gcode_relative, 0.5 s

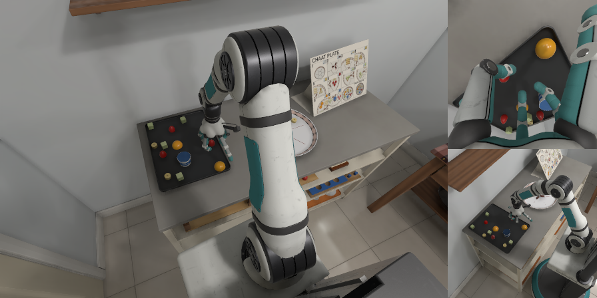R 554 -57 931, 0 -1 -100, 11 99 -1, 47, tips 0 -32 146, 113 -36 129, 19 26 147, -19 25 147, -110 -36 131. Base. Camera 10 154 1639, 55 -26 -79, -43 -90 0

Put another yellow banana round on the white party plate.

G91 G1 X-13.2 Y122.8 Z-0.3 A-0.4 B0.0 C0.5 S47.1
